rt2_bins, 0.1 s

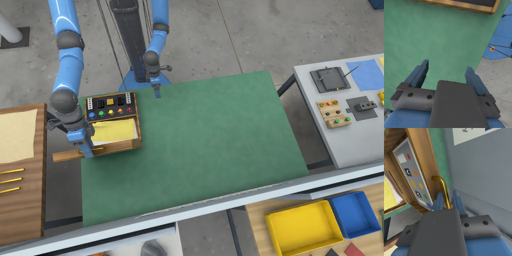R 859 -180 381, 57 1 -82, 82 1 57, 24. L 480 113 134, 20 0 -98, -98 -1 -20, 92. Base. Camera 1100 120 1166, -32 13 -94, 20 98 7

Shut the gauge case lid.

0 128 128 128 128 128 128 198 128 128 128 128 128 128 5 128 128 128
